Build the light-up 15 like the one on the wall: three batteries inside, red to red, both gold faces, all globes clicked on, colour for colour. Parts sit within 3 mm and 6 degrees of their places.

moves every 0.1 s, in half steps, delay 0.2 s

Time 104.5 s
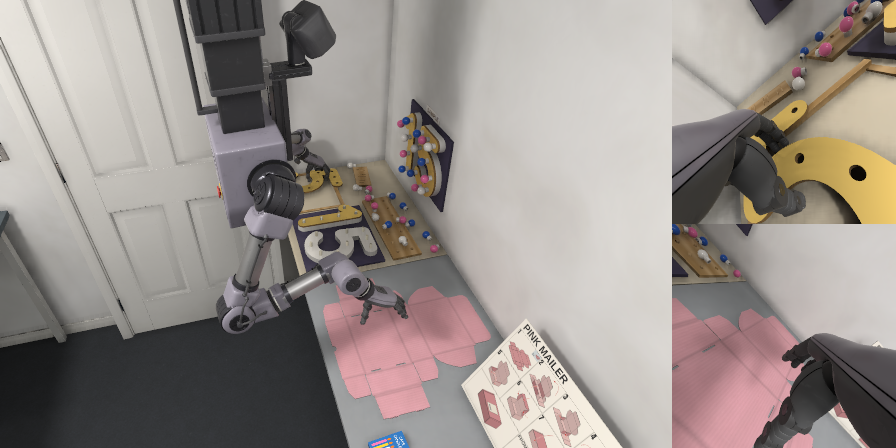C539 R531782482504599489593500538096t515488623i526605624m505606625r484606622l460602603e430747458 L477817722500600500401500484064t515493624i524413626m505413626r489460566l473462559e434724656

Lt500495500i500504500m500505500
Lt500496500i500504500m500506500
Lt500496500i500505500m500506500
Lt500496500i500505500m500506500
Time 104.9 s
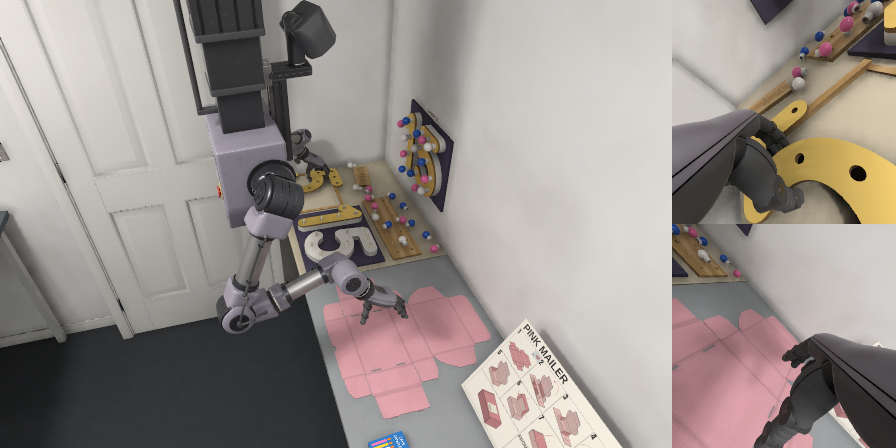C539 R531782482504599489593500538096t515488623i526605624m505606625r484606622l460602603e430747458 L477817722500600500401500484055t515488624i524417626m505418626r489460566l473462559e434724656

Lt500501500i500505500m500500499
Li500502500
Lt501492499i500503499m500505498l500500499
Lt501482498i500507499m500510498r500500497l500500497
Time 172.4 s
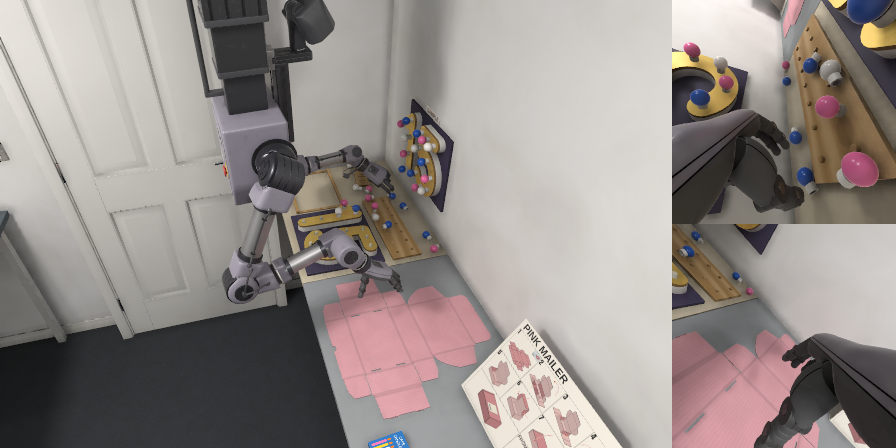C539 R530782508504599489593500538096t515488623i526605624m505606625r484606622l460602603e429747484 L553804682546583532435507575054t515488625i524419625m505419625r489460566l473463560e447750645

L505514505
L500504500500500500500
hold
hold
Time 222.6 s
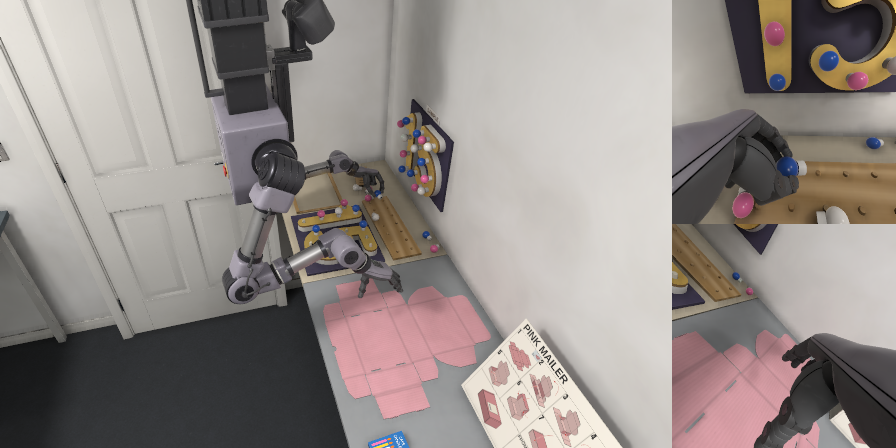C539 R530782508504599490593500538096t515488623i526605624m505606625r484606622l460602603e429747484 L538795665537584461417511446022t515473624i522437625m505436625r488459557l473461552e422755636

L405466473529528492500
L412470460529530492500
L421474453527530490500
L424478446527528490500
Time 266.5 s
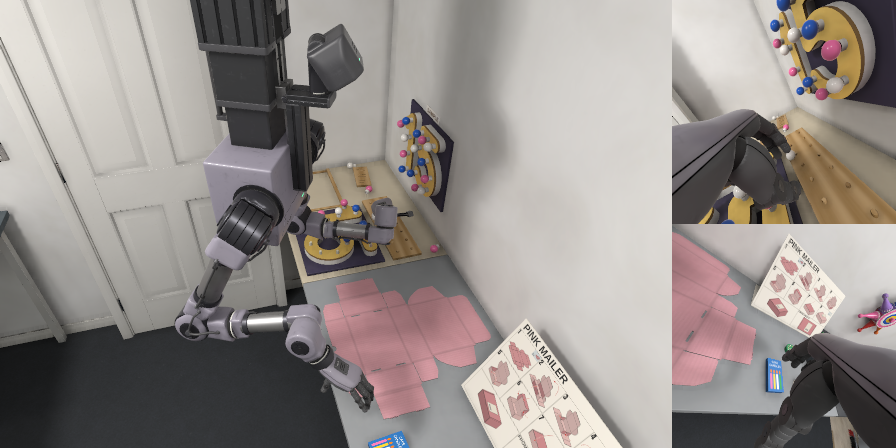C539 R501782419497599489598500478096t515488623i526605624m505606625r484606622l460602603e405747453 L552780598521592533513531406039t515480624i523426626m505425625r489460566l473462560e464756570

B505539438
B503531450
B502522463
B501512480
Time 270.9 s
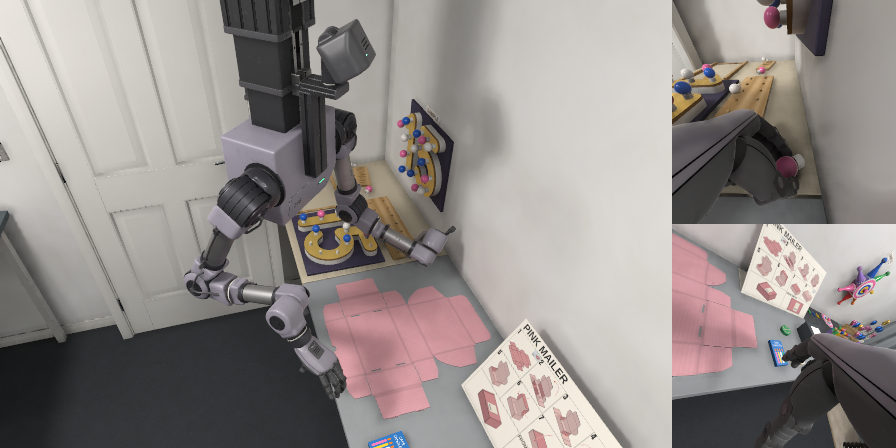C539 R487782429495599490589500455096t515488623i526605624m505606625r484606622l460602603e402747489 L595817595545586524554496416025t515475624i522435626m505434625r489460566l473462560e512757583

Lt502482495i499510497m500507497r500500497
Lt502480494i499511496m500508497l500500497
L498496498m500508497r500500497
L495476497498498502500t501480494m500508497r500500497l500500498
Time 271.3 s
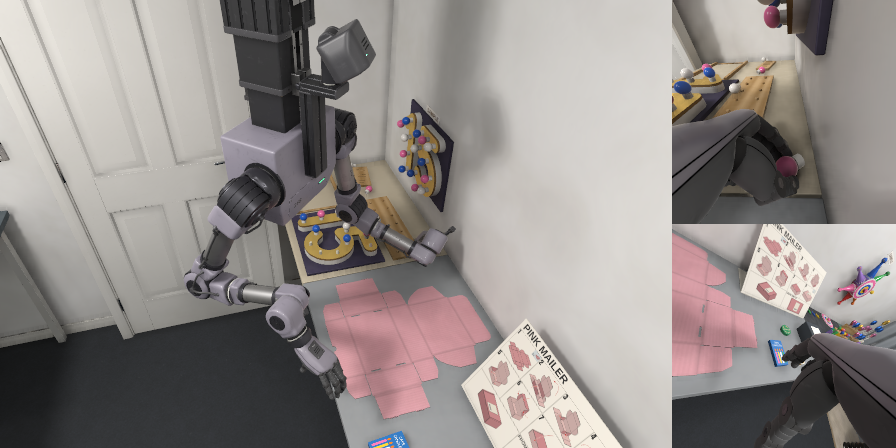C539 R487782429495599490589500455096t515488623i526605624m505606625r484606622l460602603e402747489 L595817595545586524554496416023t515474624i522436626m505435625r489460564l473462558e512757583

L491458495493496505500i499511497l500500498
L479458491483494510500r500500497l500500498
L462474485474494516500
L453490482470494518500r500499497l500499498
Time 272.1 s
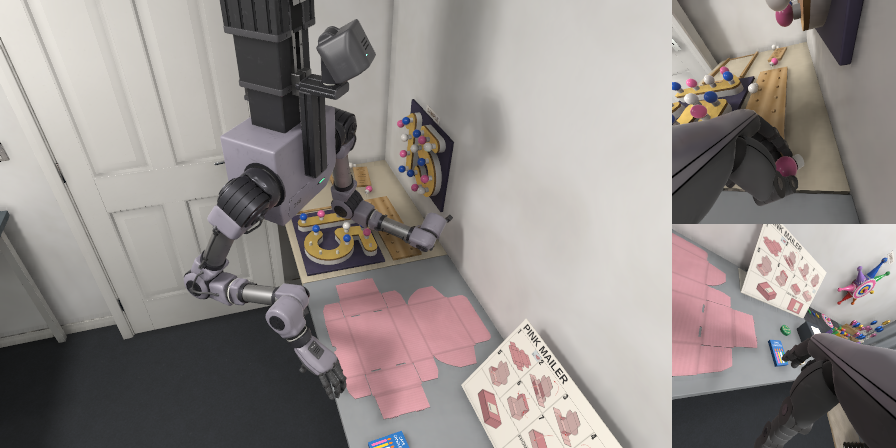C539 R487782429495599490589500455096t515488623i526605624m505606625r484606622l460602603e402747489 L583810590530595504560484421022t514473624i522437625m505435625r488459557l473462553e507755595

L435450529469520512500
L429450526474524514500r500499499l500499499
L420454517476528516500
L411468502476526519500
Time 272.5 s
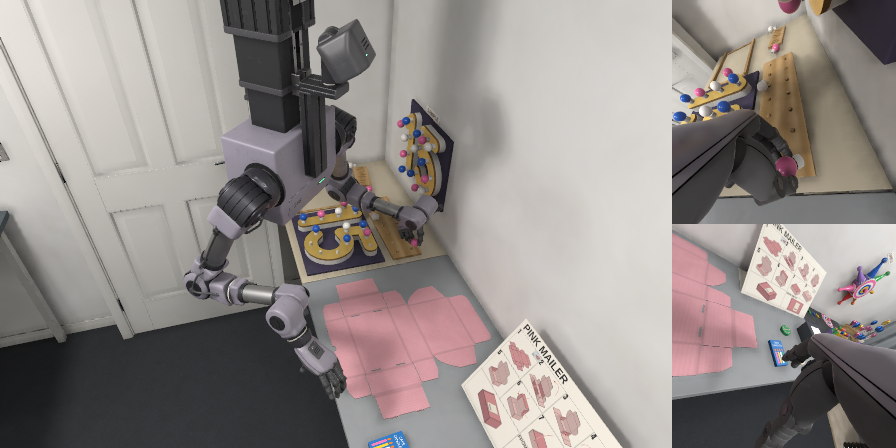C539 R487782429495599490589500455096t515488623i526605624m505606625r484606622l460602603e402747489 L571802593520596481555473421022t514473624i522437625m505435625r488458557l472461551e501745620

L408480493477524521500
L403488487477520525500
L401492486478514529500
L399496486478510531500
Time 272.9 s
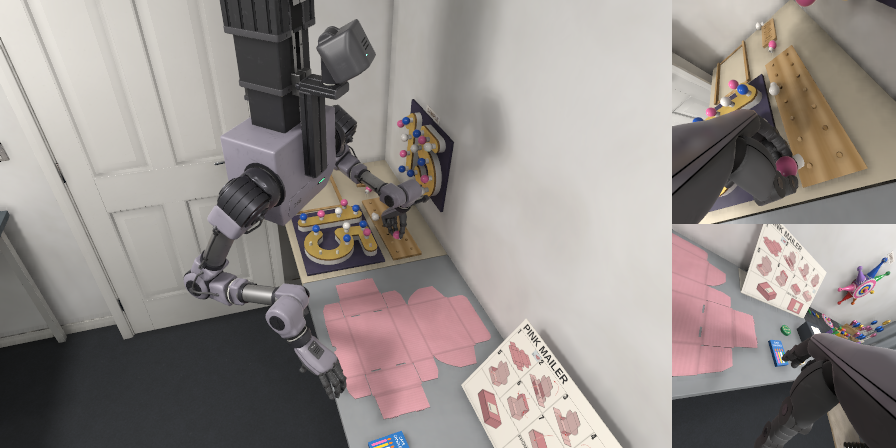C539 R487782429495599490589500455096t515488623i526605624m505606625r484606622l460602603e402747489 L552796593502593464544467416022t514473624i522437625m505435625r488457556l472460551e499727641

L399498486478506531500
L401498488480500533500
L403496487481498535500
L412496490483494535500
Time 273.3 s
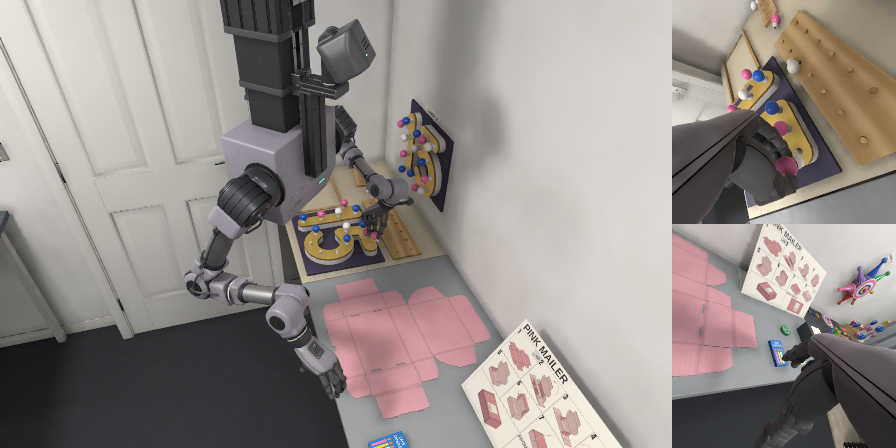C539 R487782429495599490589500455096t515488623i526605624m505606625r484606622l460602603e402747489 L530794590480585452546465419022t514473624i522437625m505435625r488457556l472460551e499715649

L412498490483490535500
L418508491485488534500
L424518493487486534500
L445530494491490525500
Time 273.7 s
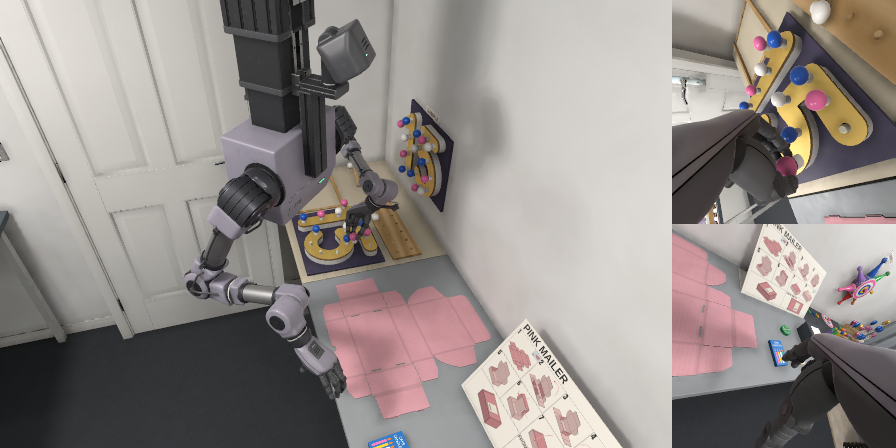C539 R487782429495599490589500455096t515488623i526605624m505606625r484606622l460602603e402747489 L513793588466574443556467424022t514473624i522437625m505435625r488457556l472460551e499709652

L467534495494494515500
L485528496
L494516499501498504500
L498506500500500502500
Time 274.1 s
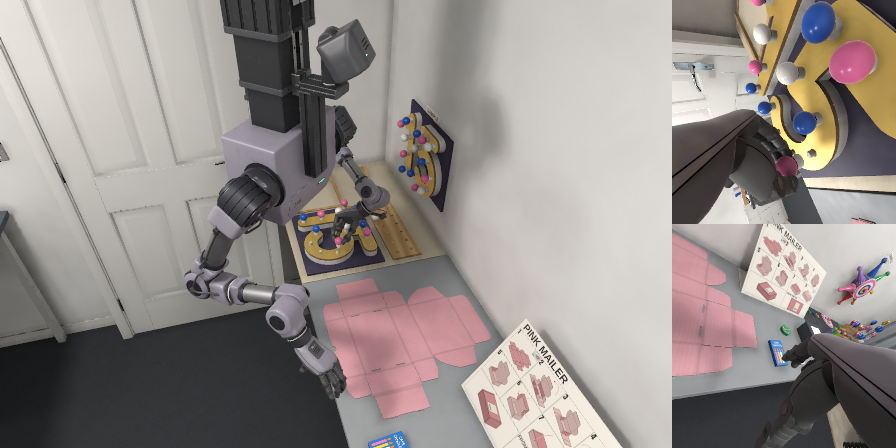C539 R487782429495599490589500455096t515488623i526605624m505606625r484606622l460602603e402747489 L500799586457562434567473431022t514473624i522437625m505435625r488457556l472460551e487717647

hold
hold
hold
hold
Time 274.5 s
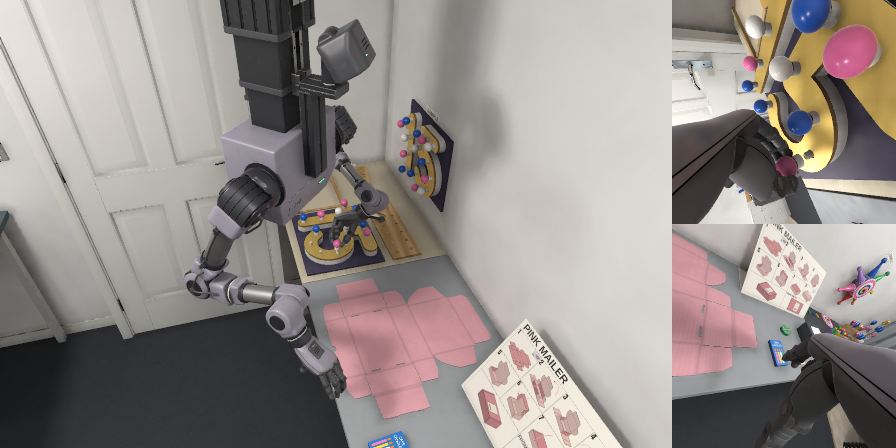C539 R487782429495599490589500455096t515488623i526605624m505606625r484606622l460602603e402747489 L500800586457562434568474431022t514473624i522437625m505435625r488457556l472460551e486719646

L500502500501500496500
L500506502500498488500
L500508502500498488500
L500508502501498492500
L500508500
L500508500
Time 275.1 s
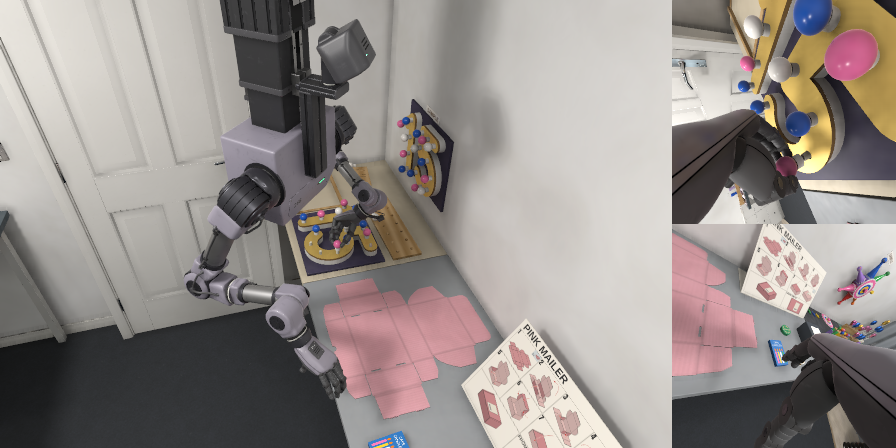C539 R487782429495599490589500455096t515488623i526605624m505606625r484606622l460602603e402747489 L500801586461565434566470431022t514473624i522437625m505435625r488457556l472460551e483718646

L500508500
L500508500
L500510500
L500512500
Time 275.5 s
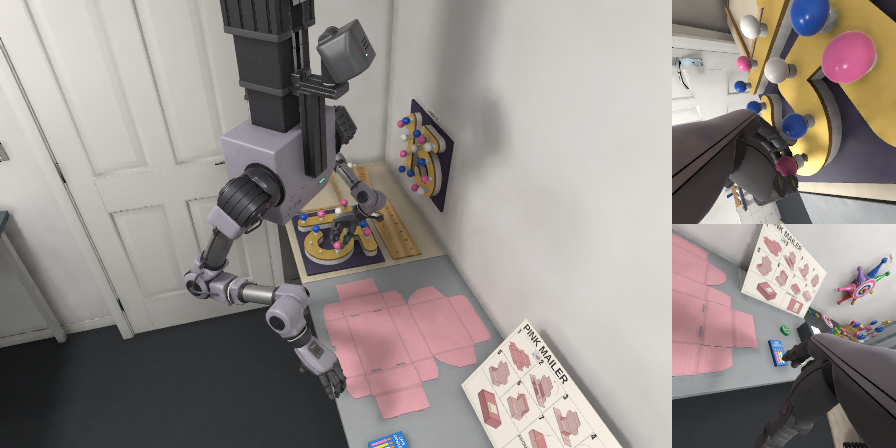C539 R487782429495599490589500455096t515488623i526605624m505606625r484606622l460602603e402747489 L500802586462565434566470432022t514473624i522437625m505435625r488457556l472460551e482719645

L502508500
hold
hold
hold
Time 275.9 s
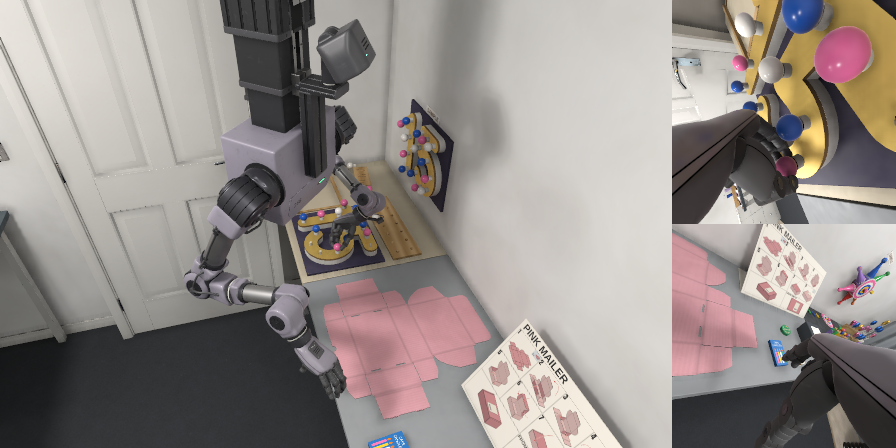C539 R487782429495599490589500455096t515488623i526605624m505606625r484606622l460602603e402747489 L500804586462565434566470432022t514473624i522436625m505435625r488457556l472460551e480721643

Lt501490498i500506499m500504499
Lt500501500i500501500m500501500
Li500499500m500499500
L500500500
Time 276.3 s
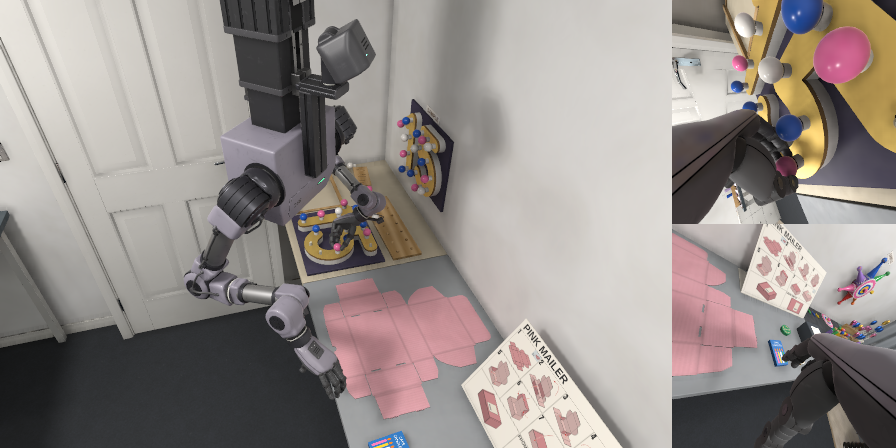C539 R487782429495599490589500455096t515488623i526605624m505606625r484606622l460602603e402747489 L500804586462565434566470432023t514473624i522436626m505435625r488457556l472460551e480721643

Lt500500499i500499500m500499500
Lt500501500i500499500m500499500
Lt500505500i500495500m500495500
Li501493499m500494500r500502505l500501504
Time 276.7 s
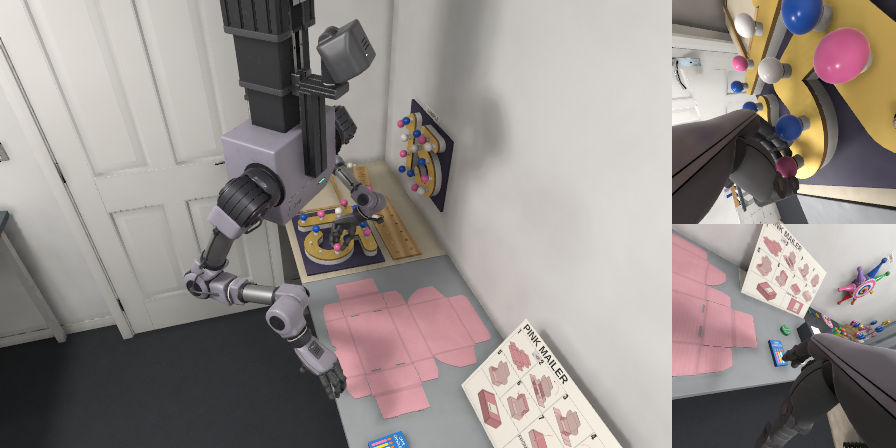C539 R487782429495599490589500455096t515488623i526605624m505606625r484606622l460602603e402747489 L500804586462565434566470432026t514475624i522434626m505433625r488457556l472460551e480721643

Lt500503500m500496500r500501505
Lr500501505l500501504
L502494502498502500500t501501500i500497500m500498500r500501506l500501504
L505480507494508499500l500501504
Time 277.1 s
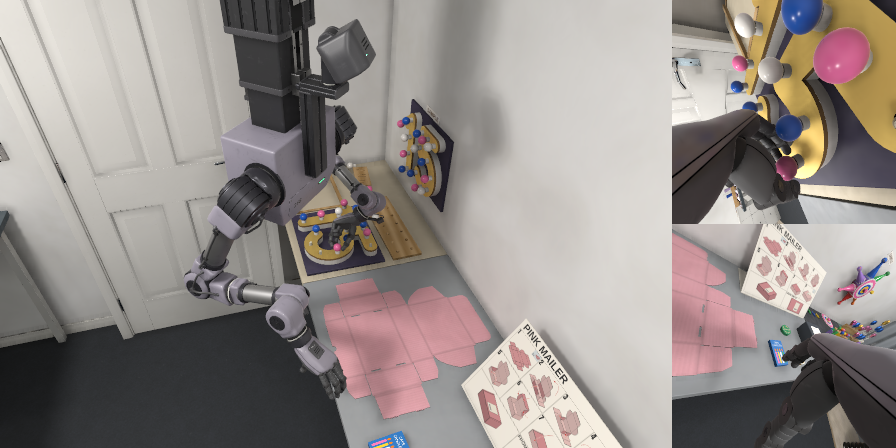C539 R487782429495599490589500455096t515488623i526605624m505606625r484606622l460602603e402747489 L500804586462565434566470432036t514479624i523428625m505428625r488459559l473461554e480721643

L505472509490514497500l500501504
L503472506483522494500
L500476502477530493500r500500501
L500478502475532493500
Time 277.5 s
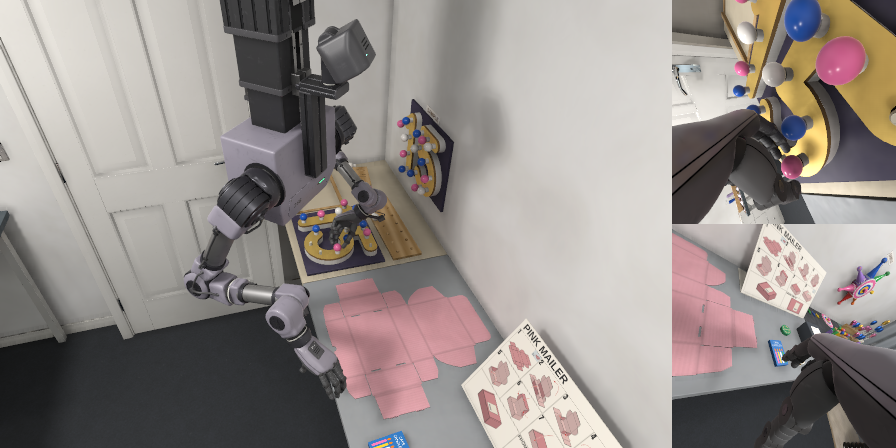C539 R487782429495599490589500455096t515488623i526605624m505606625r484606622l460602603e402747489 L501800588458562434561465429039t515480624i523425625m505426625r489460565l473462559e486715648

L503480504475532495500
L503482506475532495500
L503486508475532495500
L503488508475532495500
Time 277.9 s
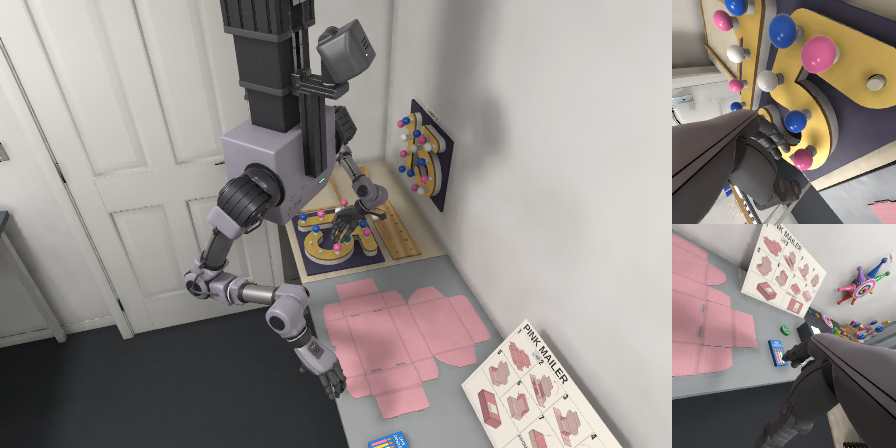C539 R487782429495599490589500455096t515488623i526605624m505606625r484606622l460602603e402747489 L501796588446553434543450425039t515480624i523425625m505426625r489460566l473462560e492710652

L503488508475532495500
L503490510477532495500
L504492512477532495500
L504494512477530497500
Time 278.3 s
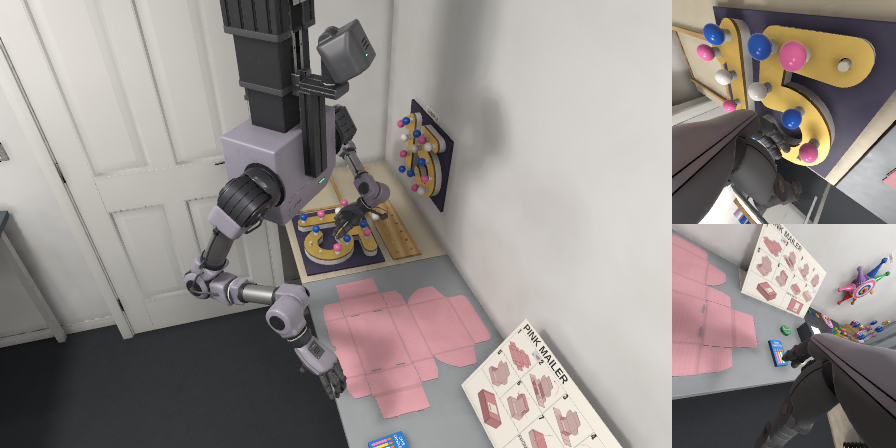C539 R487782429495599490589500455096t515488623i526605624m505606625r484606622l460602603e402747489 L501793590432543440523436427039t515480624i523425625m505426625r489460566l473462560e497706654

L502494512475532497500
L504494512475532497500
L504494512475534497500
L504496514477534497500
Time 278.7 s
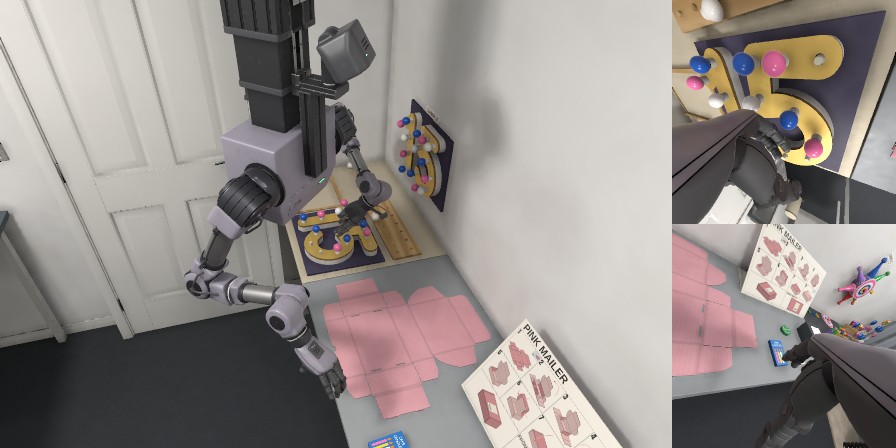C539 R487782429495599490589500455096t515488623i526605624m505606625r484606622l460602603e402747489 L501791593421536450506424436039t515480624i523425625m505426625r489460566l473462560e502703655

L504496514477532497500
L502496516477532497500
L502496516477534497500
L502496514478534499500
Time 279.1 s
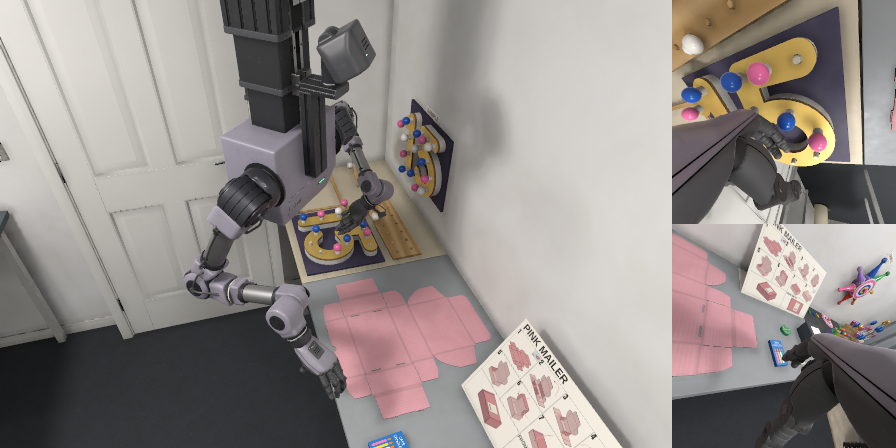C539 R487782429495599490589500455096t515488623i526605624m505606625r484606622l460602603e402747489 L501790596411530465491414450039t515480624i523425625m505426625r489460566l473462560e505701656

L504496514478532499500
L506496517478532499500
L504498518478534499500
L503498518478534501500
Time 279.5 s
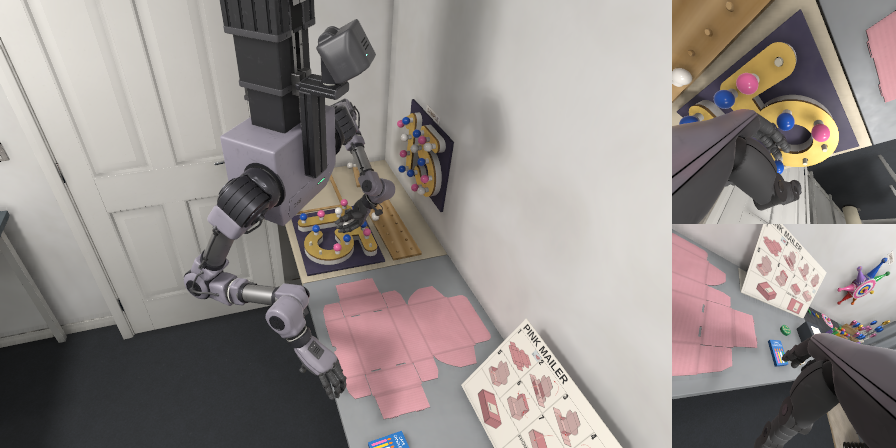C539 R487782429495599490589500455096t515488623i526605624m505606625r484606622l460602603e402747489 L501789599406527480481408466039t515480624i523425625m505426625r489460566l473462560e506701656

L504498516478534501500
L507496519480534501500
L507498519478534501500
L507498519478534501500
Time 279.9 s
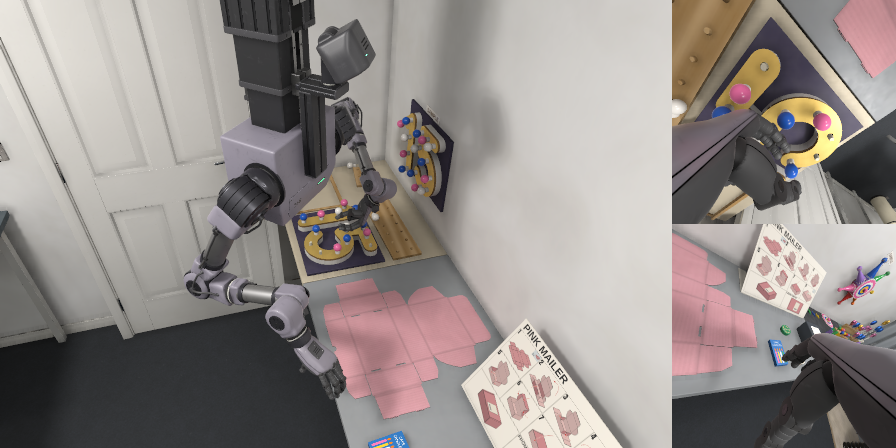C539 R487782429495599490589500455096t515488623i526605624m505606625r484606622l460602603e402747489 L503788604403524502475404488039t515480624i523425625m505426625r489460566l473462560e509700656

L509498519478534501500
L509498519480534501500
L509500519480534503500
L507500519480534503500
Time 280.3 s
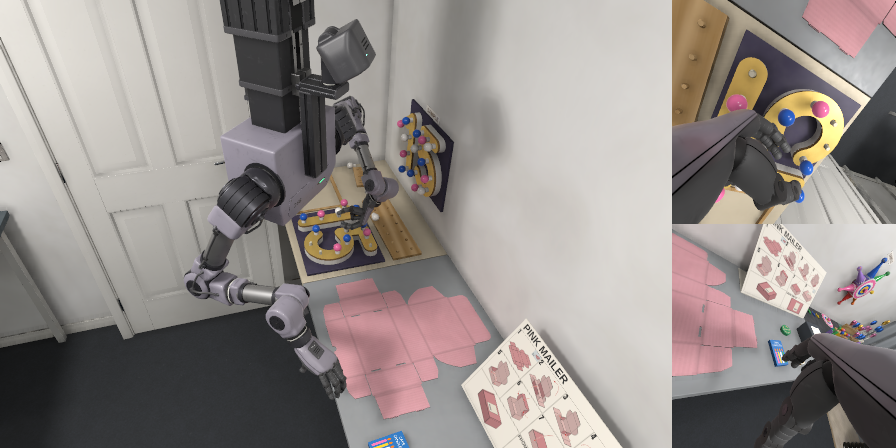C539 R487782429495599490589500455096t515488623i526605624m505606625r484606622l460602603e402747489 L504788609406525521476403510039t515480624i523425625m505426625r489460566l473462560e511698656

L509500521478534503500
L511500521478534503500
L513500520478536503500
L513500518480536503500
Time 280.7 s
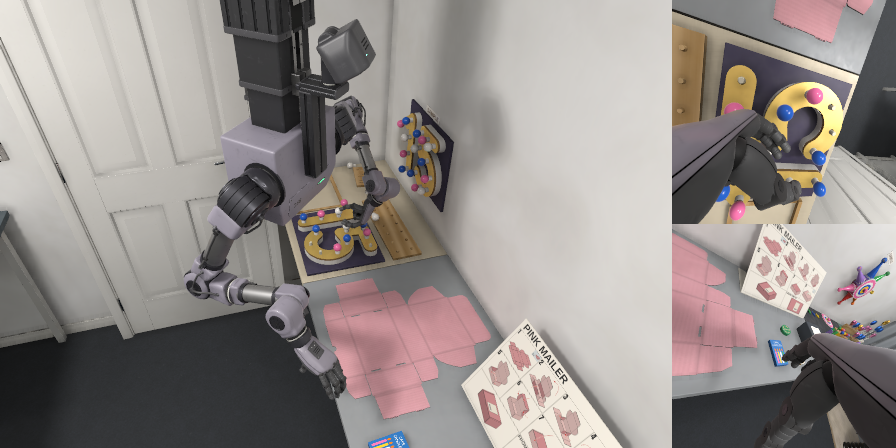C539 R487782429495599490589500455096t515488623i526605624m505606625r484606622l460602603e402747489 L506788614413528540483406529039t515480624i523425625m505426625r489460566l473462560e513698656

L513500520480534505500
L513500520480534505500
L515502520480536505500
L515502520480536505500
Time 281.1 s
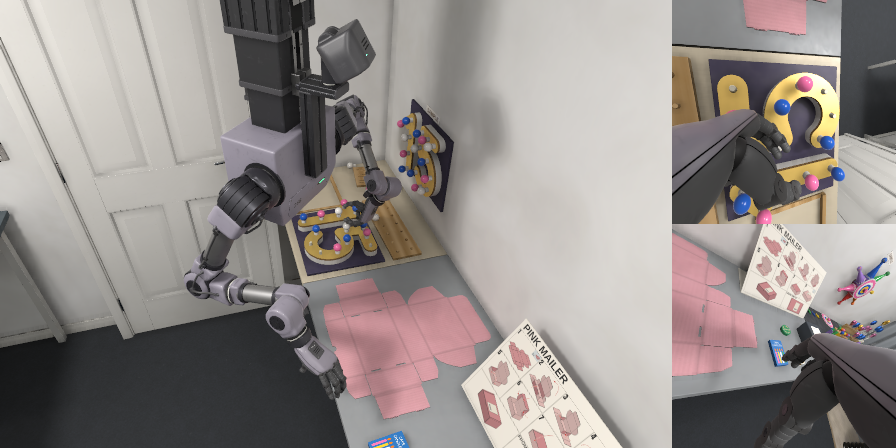C539 R487782429495599490589500455096t515488623i526605624m505606625r484606622l460602603e402747489 L510788618424532556495411545039t515480624i523425625m505426625r489460566l473462560e514697656

L515502518481534507500
L517502520483534506500
L517502518483534506500
L517502518481534507500
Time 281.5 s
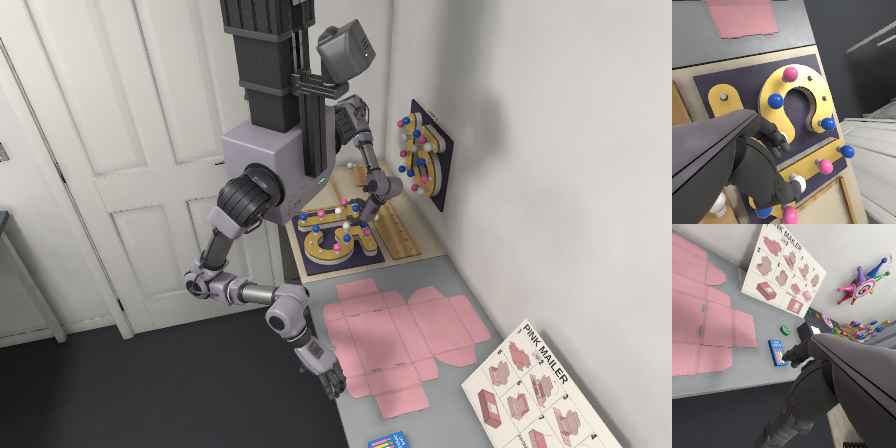C539 R487782429495599490589500455096t515488623i526605624m505606625r484606622l460602603e402747489 L513789623436538567509417555039t515480624i523425625m505426625r489460566l473462560e515697656

L519502518481536507500
L519504518481534507500
L518504516481536507500
L521504517483536506500
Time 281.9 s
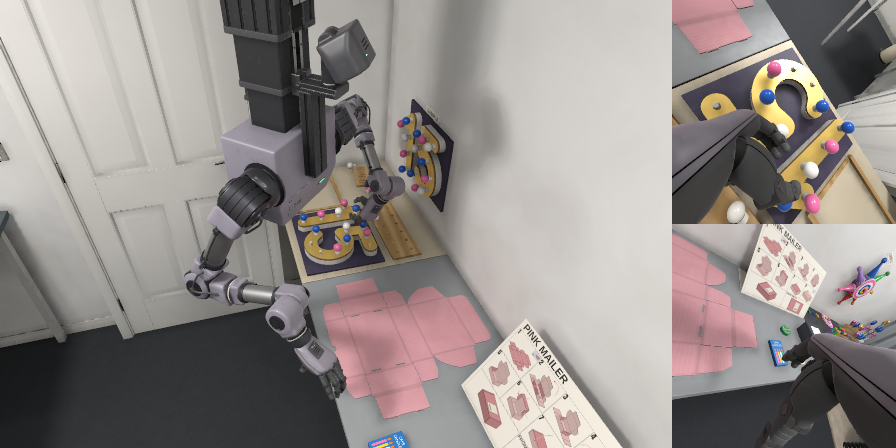C539 R487782429495599490589500455096t515488623i526605624m505606625r484606622l460602603e402747489 L518790627454546576530427561039t515480624i523425625m505426625r489460566l473462560e515698656

L521504517483536508500
L520504515483534508500
L522504513483534508500
L522506515483536508500
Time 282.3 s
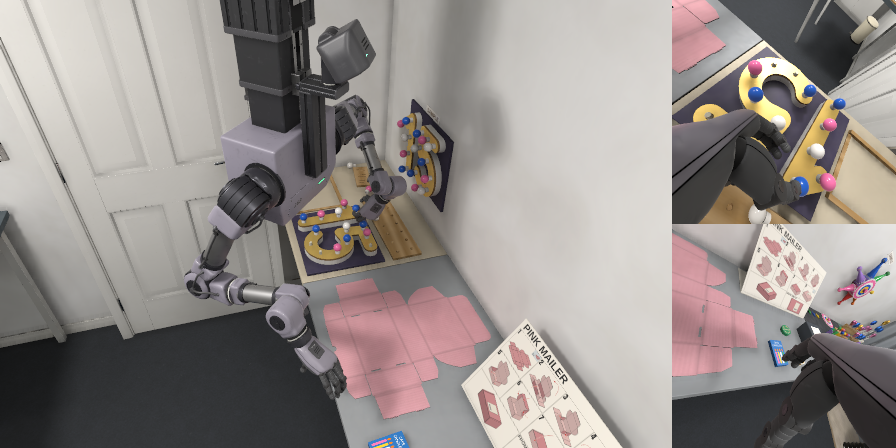C539 R487782429495599490589500455096t515488623i526605624m505606625r484606622l460602603e402747489 L522791630471553579549437560039t515480624i523425625m505426625r489460566l473462560e516698655

L520508513483536508500
L520508513483534510500
L522510513483534510500
L522510511483536510500
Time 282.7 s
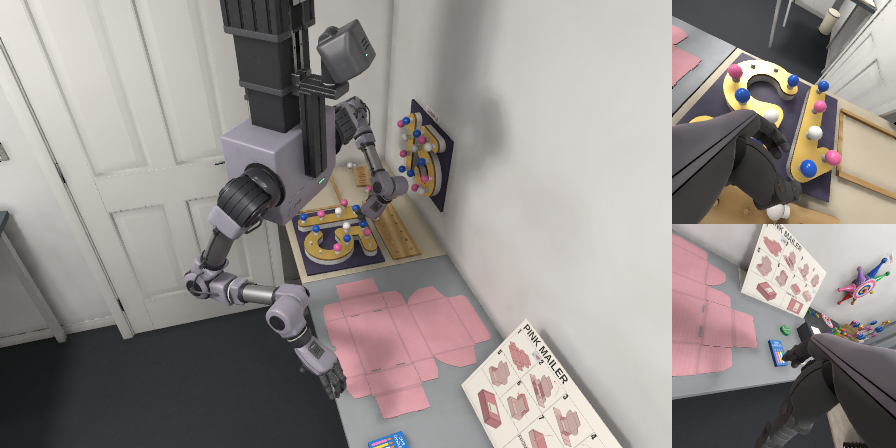C539 R487782429495599490589500455096t515488623i526605624m505606625r484606622l460602603e402747489 L528793633488562577568448552039t515480624i523425625m505426625r489460566l473462560e515700655

L515508508487528508500
hold
L502502502498504500500
L500500500
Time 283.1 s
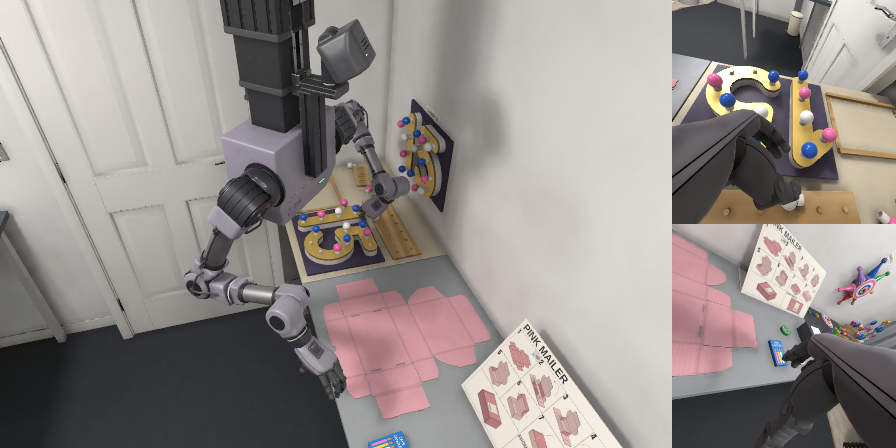C539 R487782429495599490589500455096t515488623i526605624m505606625r484606622l460602603e402747489 L532795635498569573580458542039t515480624i523425625m505426625r489460566l473462560e513702655

hold
L504502501496508503500
L511510505491520507500
L515516508487530510500
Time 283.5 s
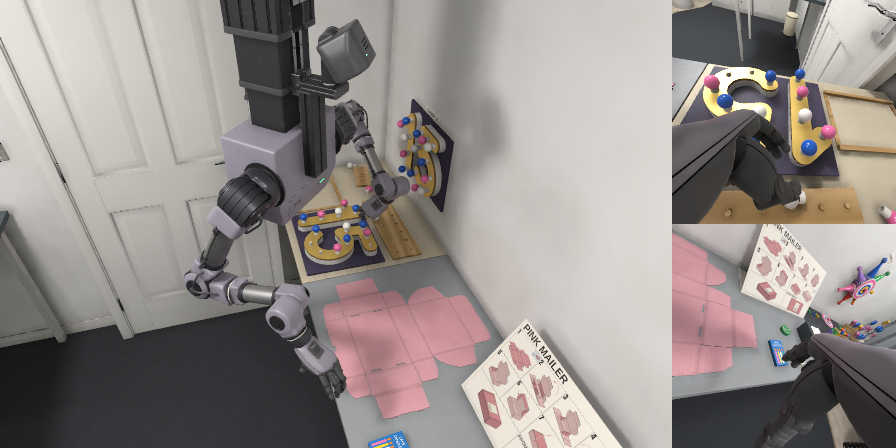C539 R487782429495599490589500455096t515488623i526605624m505606625r484606622l460602603e402747489 L532795635500570572581458541039t515480624i523425625m505426625r489460566l473462560e512702654

L517518508486536512500
L515518508484536512500
L515520506484536512500
L513522504486536512500
